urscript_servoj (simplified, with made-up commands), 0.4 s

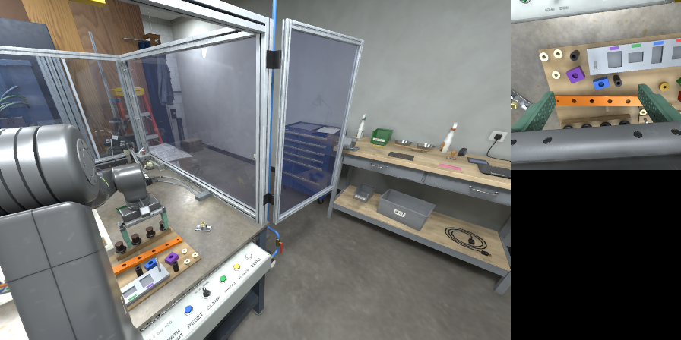R joints 16 30 80 0 71 -15, 516 -199 222, 0 0 -100, 2 100 0, 110. Torso joints 432. Base. Camera -107 -69 707, 61 -67 -42, -74 -67 0
servoj([0.2811, 0.5151, 1.3904, -0.0002, 1.2333, -0.2600])
rq_move(0)
set_torso([0.432])
set_base([0.000, 0.000, 0.0000])

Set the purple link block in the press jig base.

servoj([0.3322, 0.5844, 1.3081, 0.0009, 1.2487, 0.1275])
rq_move(134)
set_base([0.000, 0.000, -0.0004])
